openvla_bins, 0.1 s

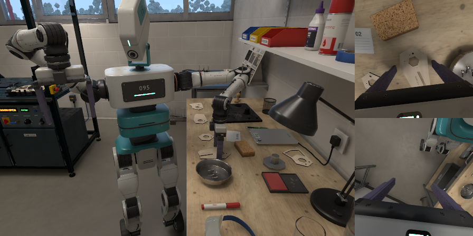R -358 -5 727, 2 91 41, 94 -15 29, 128. L 199 166 1067, 2 91 41, -6 41 -91, 122. Base. Camera 592, -2 -91 -41

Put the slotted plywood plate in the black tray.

128 128 128 128 128 128 255 128 128 128 128 128 128 163 128 128 128
